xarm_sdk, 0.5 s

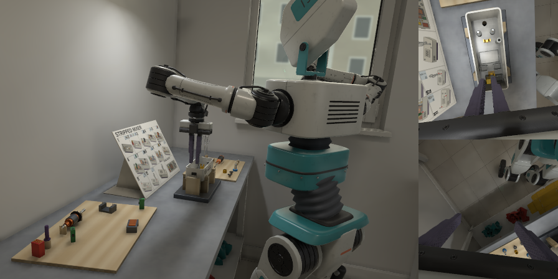R 319 -320 309, 0 0 -100, 0 100 0, 128. L 441 206 155, 0 0 -100, -75 -66 0, 15. Base. Camera -560 860 486, 79 -57 -20, -58 -82 6
right.set_servo_cartesian([319.2, -320.1, 308.7, 179.9, 0.0, 179.9])
right.set_gripper_position(850)
left.set_servo_cartesian([440.8, 206.0, 154.9, 179.9, -0.1, -48.9])
left.set_gripper_position(99)
base.move(0.0, 0.0, 0.0)

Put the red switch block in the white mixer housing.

right.set_servo_cartesian([319.3, -320.1, 308.6, 180.0, 0.0, 179.9])
left.set_servo_cartesian([441.0, 206.1, 168.3, 179.9, 0.1, -48.9])
